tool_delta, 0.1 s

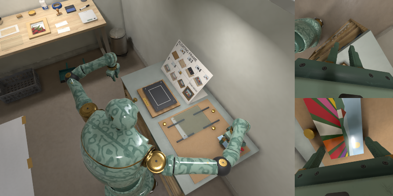R 512 1174 430, -1 100 0, -89 -1 -46, 109. L -269 1076 885, 1 100 0, 45 -1 89, 28. Base. Camera 1201, -2 84 55, 100 2 0

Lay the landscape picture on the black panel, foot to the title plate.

R499500502500500500500 L500500500 B500500500
